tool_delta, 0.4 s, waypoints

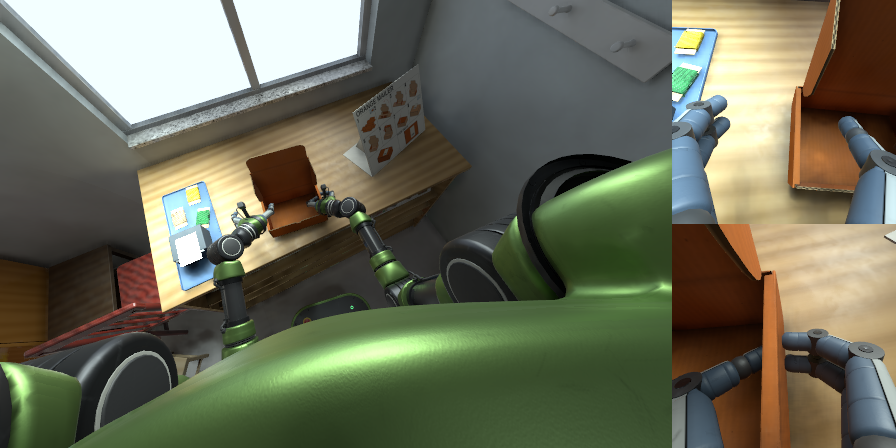R -70 834 509, -28 62 73, 94 1 35, 7, tips 0 -18 129, 12 6 130, -12 6 130. L -297 721 374, -28 62 73, 93 0 36, 110, tips 0 65 146, 12 -63 147, -12 -62 147. Base. Camera 1646, 0 91 41, 100 0 0

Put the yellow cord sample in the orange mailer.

R533494459499507500530t500482503i500518500m500522500 L559396530502487500469t500482500i500518500m500518499 B500500500
